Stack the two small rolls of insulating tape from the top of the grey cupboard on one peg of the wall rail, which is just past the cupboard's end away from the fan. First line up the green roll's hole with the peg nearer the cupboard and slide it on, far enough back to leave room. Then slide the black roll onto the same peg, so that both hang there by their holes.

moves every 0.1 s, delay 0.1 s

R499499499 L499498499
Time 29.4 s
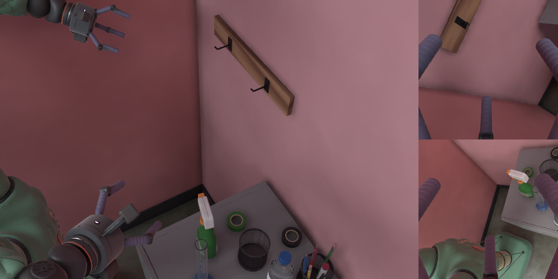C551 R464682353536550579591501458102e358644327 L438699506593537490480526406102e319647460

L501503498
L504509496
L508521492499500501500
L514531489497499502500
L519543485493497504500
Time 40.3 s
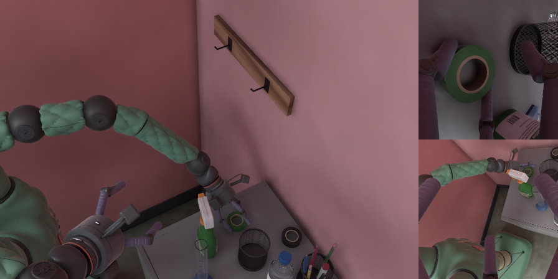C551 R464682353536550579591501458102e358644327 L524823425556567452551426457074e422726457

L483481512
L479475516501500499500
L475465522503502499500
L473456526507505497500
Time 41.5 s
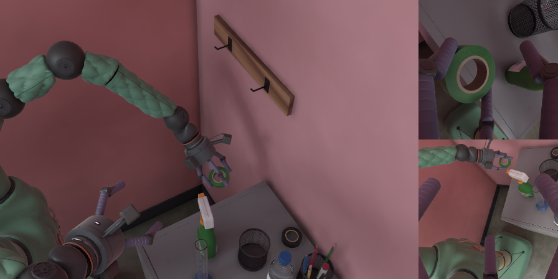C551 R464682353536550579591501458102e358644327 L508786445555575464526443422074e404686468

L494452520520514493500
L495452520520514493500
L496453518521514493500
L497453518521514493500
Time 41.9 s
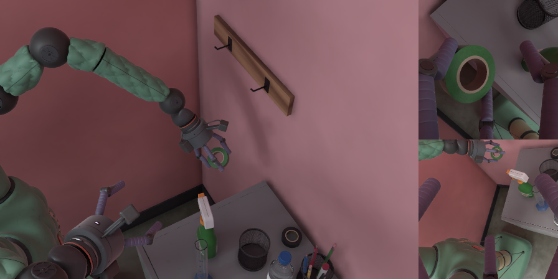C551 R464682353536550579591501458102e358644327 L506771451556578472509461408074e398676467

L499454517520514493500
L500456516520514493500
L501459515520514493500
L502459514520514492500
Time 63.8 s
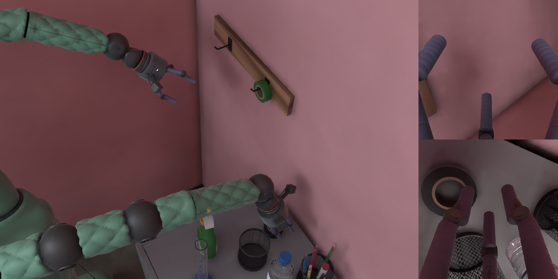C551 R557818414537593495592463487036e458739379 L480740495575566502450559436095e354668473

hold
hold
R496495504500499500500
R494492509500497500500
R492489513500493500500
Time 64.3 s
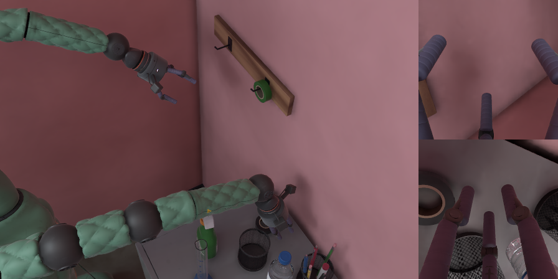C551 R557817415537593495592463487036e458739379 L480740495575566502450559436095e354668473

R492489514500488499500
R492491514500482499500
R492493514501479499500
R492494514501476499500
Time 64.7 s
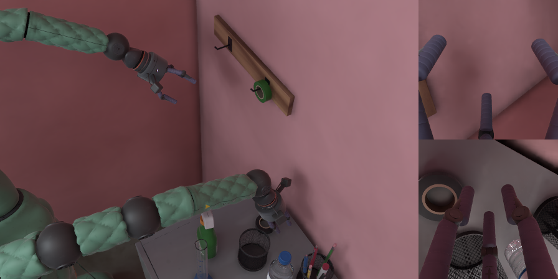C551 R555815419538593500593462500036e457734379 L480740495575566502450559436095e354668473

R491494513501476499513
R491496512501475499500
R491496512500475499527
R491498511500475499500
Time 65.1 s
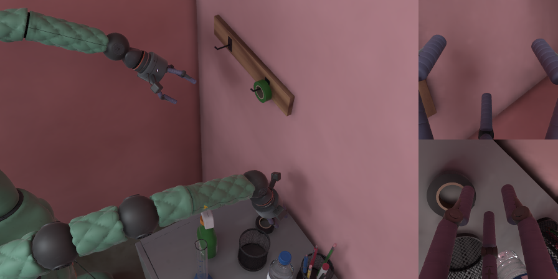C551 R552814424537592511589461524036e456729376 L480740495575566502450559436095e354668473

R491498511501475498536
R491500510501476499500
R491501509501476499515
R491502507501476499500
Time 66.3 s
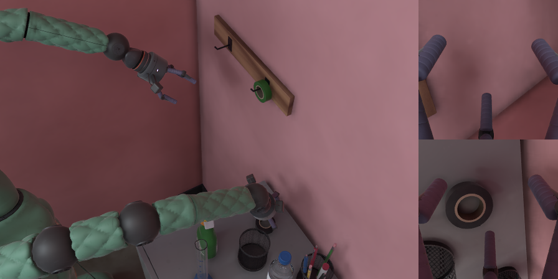C551 R546819430526591533557458571091e458730372 L480740495575566502450559436095e354668473

hold
R499498500
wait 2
R500502499
R502506497
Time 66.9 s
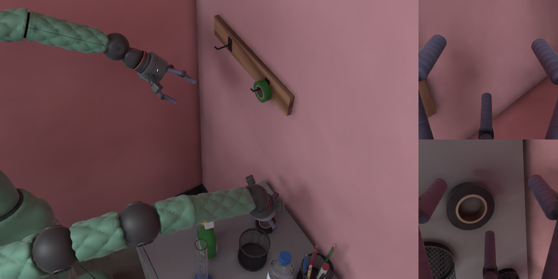C551 R546819430525591533556459572091e458730372 L480740495575566502450559436095e354668473

R504511496
R504513497
R502513498
R501511498
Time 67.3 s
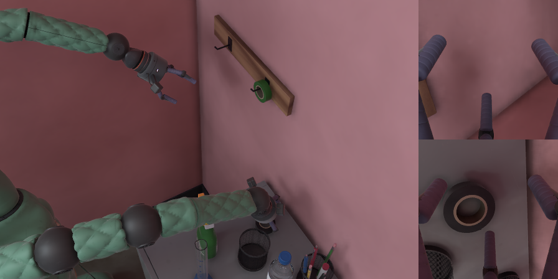C551 R548823429525591533556459572091e459734373 L480740495575566502450559436095e354668473

R499508499
hold
R499501499
hold
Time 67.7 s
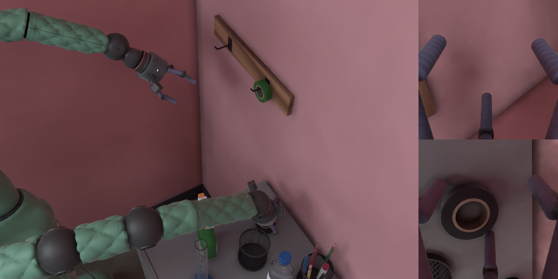C551 R548825429525591533556458572091e459736373 L480740495575566502450559436095e354668473

R499499499500500500460
R499498499500500500460
R498498499500500500460
hold
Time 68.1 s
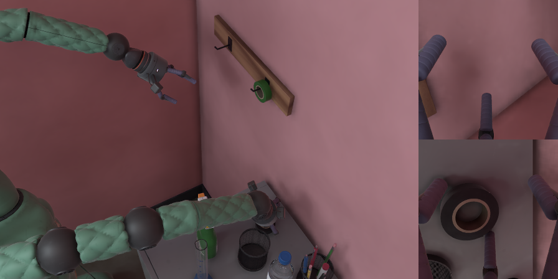C551 R548825429525591533556459572091e459736373 L480740495575566502450559436095e354668473

R498498500500500500460
R499498500500500500460
R499498500500500500460
R499498499500500500460
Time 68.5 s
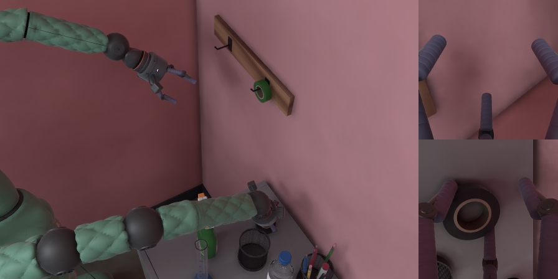C551 R548825429525591533556459572072e459737373 L480740495575566502450559436095e354668473

hold
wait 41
R498495500
R498488499
R498476499500499499500
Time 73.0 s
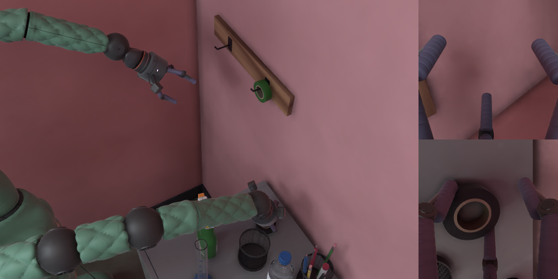C551 R548825429525591533556459572072e459736373 L480740495575566502450559436095e354668473

R498464500499498498500
R498453502496495496500
R496447505493490493500
R494445508490487490500
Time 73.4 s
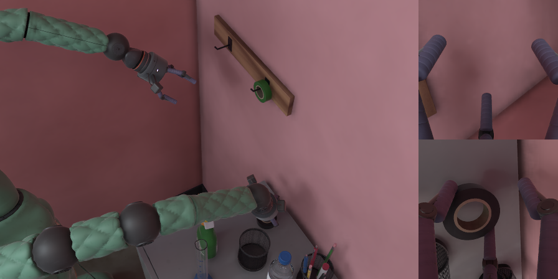C551 R548813430527591531551459575072e457727372 L480740495575566502450559436095e354668473

R493448508488484489500
R493452509487483488500
R494457508487483488500
R493460509487483487500
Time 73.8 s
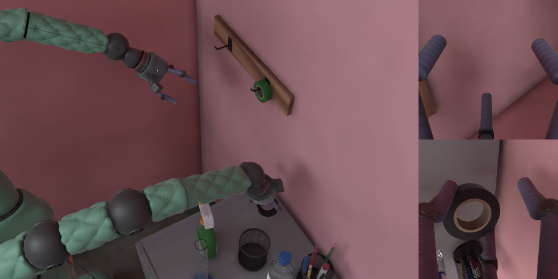C551 R546797433534591524531464588072e453716374 L480740495575566502450559436095e354668473

R493462509487483487500
R492462509487483487500
R492462509487483488500
R491462509487483488500
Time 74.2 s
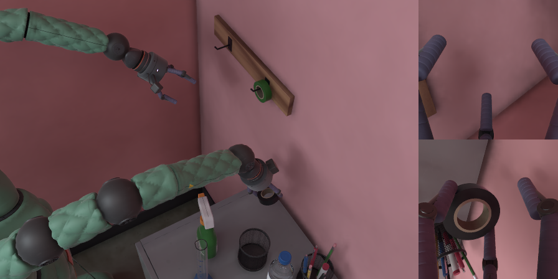C551 R544786436543588519510475596072e448707375 L480740495575566502450559436095e354668473

R490462510487483488500
R490463510487483487500
R489463510487483487500
R489464510488483487500
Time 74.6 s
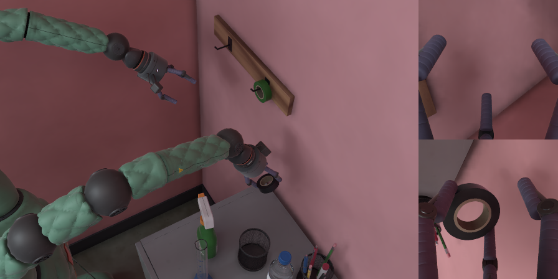C551 R541775439552584516488489599072e443700376 L480740495575566502450559436095e354668473

R489464510488483488500
R488465510488483488500
R488466510487483488500
R487467511487482487500
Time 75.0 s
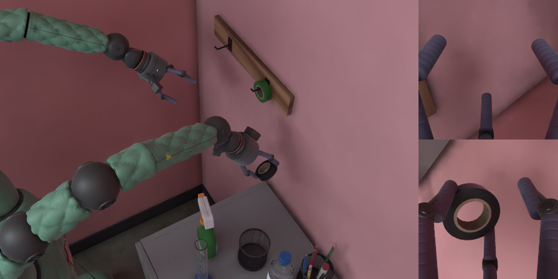C551 R538764442560579515469505595072e438694375 L480740495575566502450559436095e354668473

R487468511487483487500
R487469511487483487500
R487470510487483487500
R487471510487483488500
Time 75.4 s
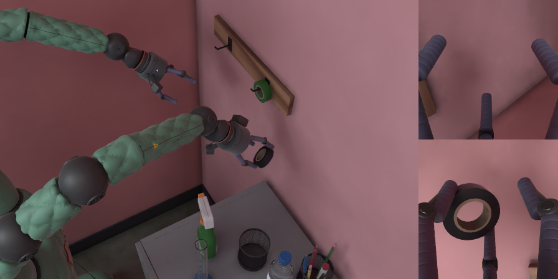C551 R533753447568571517453526584072e433688375 L480740495575566502450559436095e354668473

R486473510487483488500
R486474510487483488500
R486475510488483487500
R486476510488482487500
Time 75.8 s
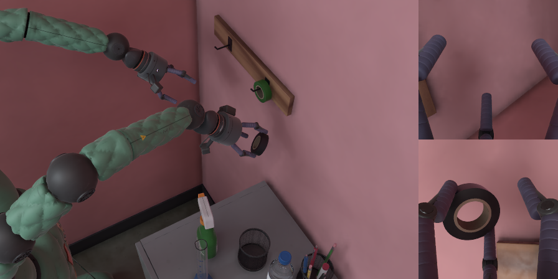C551 R530747450573565520444542571072e429684373 L480740495575566502450559436095e354668473

R486477510488482487500
R486479510487483488500
R487479510487483488500
R487481510487483488500
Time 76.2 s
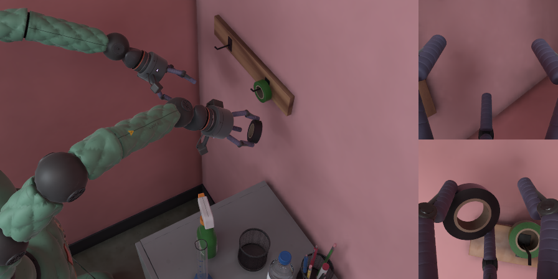C551 R526740453578558526439559553072e425681371 L480740495575566502450559436095e354668473

R487482510487483487500
R487484510488483487500
R489485510488483487500
R490486510488482488500
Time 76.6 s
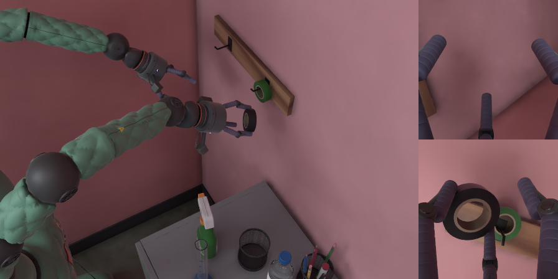C551 R522735457580551533440573532072e422678369 L480740495575566502450559436095e354668473

R490487510487482488500
R491488511487483487500
R491488513487483487500
R492489515488484488500
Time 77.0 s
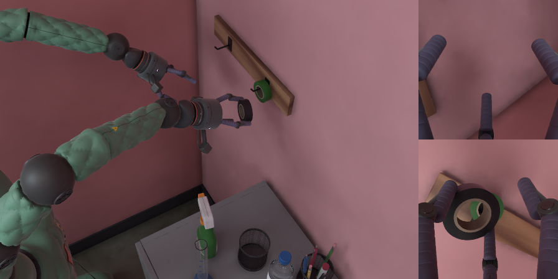C551 R519732460579545542447584510072e421677368 L480740495575566502450559436095e354668473

R494488517490485489500
R497489518492488492500
R501491519494492494500
R502493516
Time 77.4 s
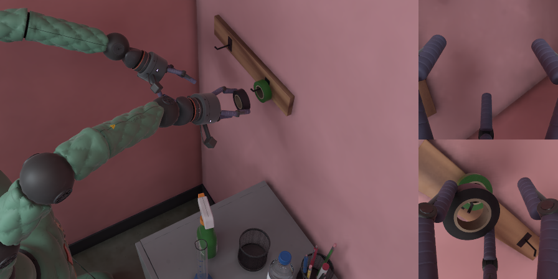C551 R518729466577542549455589494072e421678369 L480740495575566502450559436095e354668473

R502496510499498498500
R500497504500499499500
hold
R499498498
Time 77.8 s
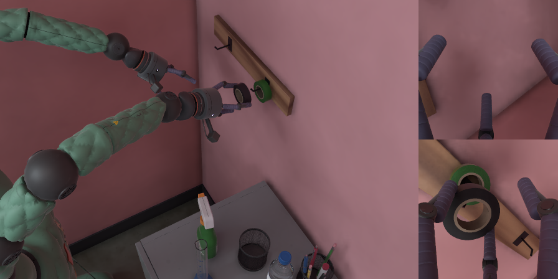C551 R519728469576541549457590492072e422678371 L480740495575566502450559436095e354668473

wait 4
R500498498
hold
hold
hold
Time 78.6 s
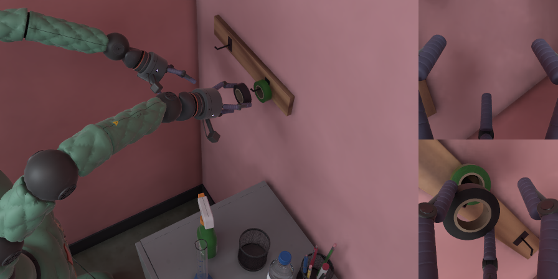C551 R519728469576541550457590492072e422678371 L480740495575566502450559436095e354668473

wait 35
R504499502
R508499505
R515499508
R519499510
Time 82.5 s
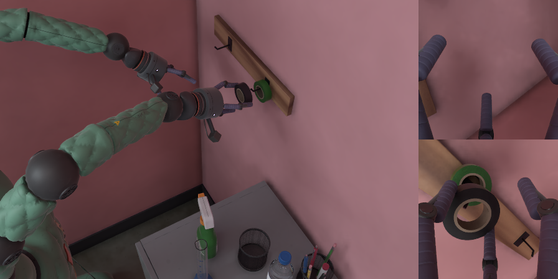C551 R521728470576541549457590492072e424679373 L479740495575566502450559436095e354668473

R522501511
R521503511
R517507508
R511510505
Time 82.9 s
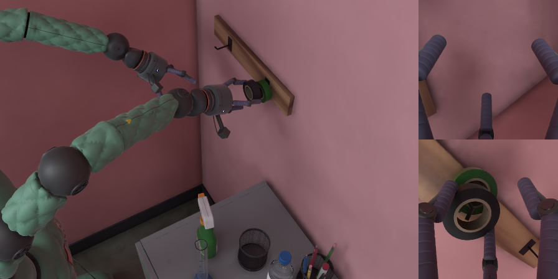C551 R528729474576542549456590492072e428684377 L480740495575566502450559436095e354668473

R506511502
R502509500
R500506499
hold
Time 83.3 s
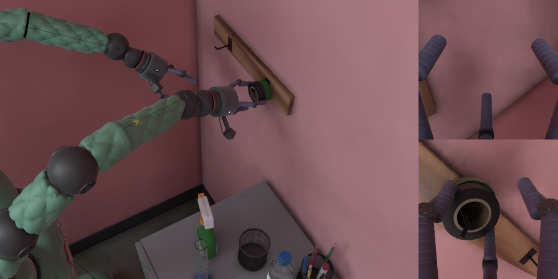C551 R530733475576541549457590492072e429686379 L480740495575566502450559436095e354668473

hold
hold
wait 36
R499499499500500500523
hold
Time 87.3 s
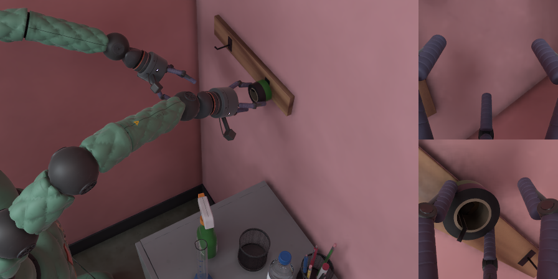C551 R530733475577541550457590492073e429686379 L479740495575566502450559436095e354668473

hold
hold
hold
hold
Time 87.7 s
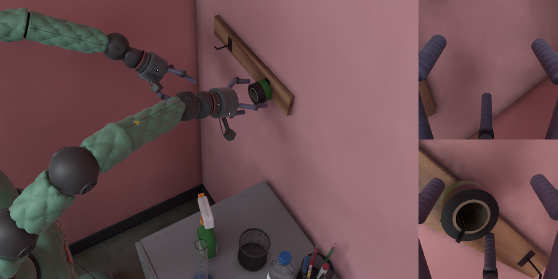C551 R530734475577541549457590492095e429686379 L479740495575566502450559436095e354668473

R497498498
R493497495
R487496491
R479493486
R471492482500500500503
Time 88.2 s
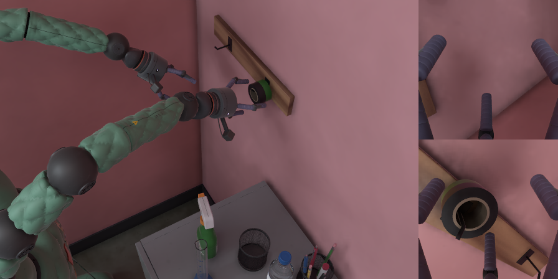C551 R527733473577541550457590492095e427684377 L480740495575566502450559436095e354668473

R464489478e480478476
R459489475500500500506e478475473
R459489475
R462490476500500501505
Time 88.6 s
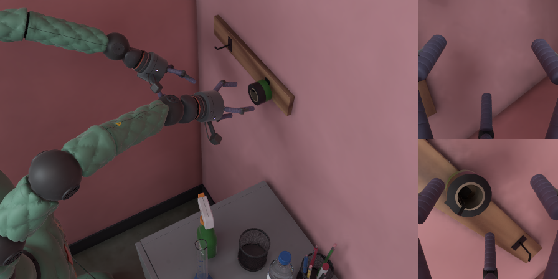C551 R517730467577541550457590492101e420677368 L479740495575566502450559436095e354668473

R469492481
R478494486
R487496491
hold
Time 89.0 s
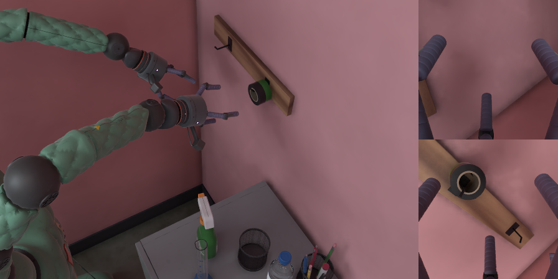C551 R508728462576541550457590492102e415673362 L479740495575566502450559436095e354668473

hold
hold
hold
hold
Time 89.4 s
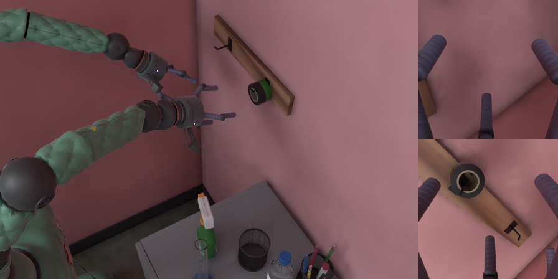C551 R507728461576542550456590492102e415672362 L480740495575566502450559436095e354668473

hold
hold
hold
hold
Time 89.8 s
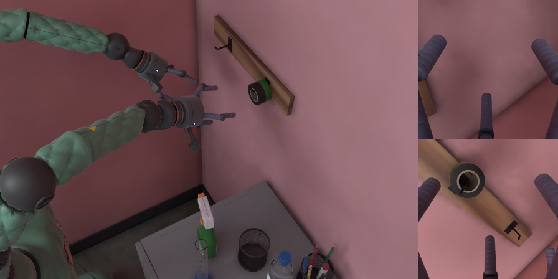C551 R507728461576542550456590492102e415672362 L480740495575566502450559436095e354668473

hold
hold
hold
hold
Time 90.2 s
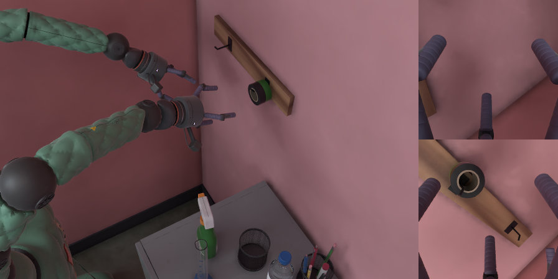C551 R507728461576542550456590492102e415672362 L480740495575566502450559436095e354668473

done
